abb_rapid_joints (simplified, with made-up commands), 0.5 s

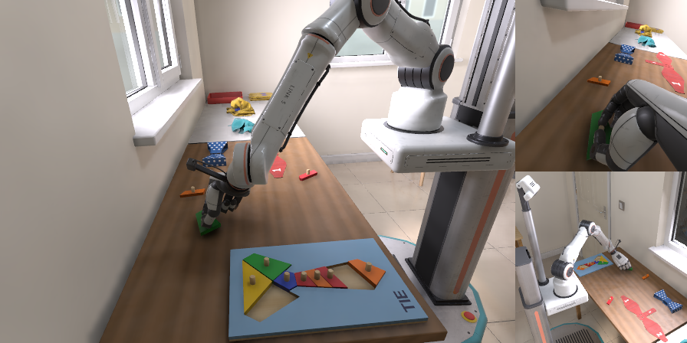R joints -34 58 83 139 -65 7, 709 223 22, 44 4 -90, 9 -100 0, 0, tips 25 50 154, 26 78 156, 9 62 102, -14 57 91, -30 56 82. Torso joints 535. Base. Camera 540 867 476, 2 -90 -43, -100 -1 -4
MoveAbsJ [-34.2,57.5,83.5,139.4,-64.7,7.4], v10, fine, tool0;
g_MoveTo 0.0;
Set_thumb [24.6,49.7,154.2];
Set_index [26.3,78.4,156.3];
Set_middle [9.0,62.0,101.6];
Set_ring [-13.8,57.2,90.9];
Set_little [-30.0,56.2,81.5];
Set_torso [534.7];
Set_base [0.0,0.0,0.0];

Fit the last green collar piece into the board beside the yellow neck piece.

MoveAbsJ [-34.3,54.7,84.6,140.6,-65.8,6.0], v50, fine, tool0;
g_MoveTo 0.5;
Set_thumb [25.4,55.8,151.5];
Set_index [27.4,71.5,153.3];
Set_middle [9.1,62.0,93.6];
Set_ring [-13.7,58.2,83.4];
Set_little [-29.7,58.1,75.4];
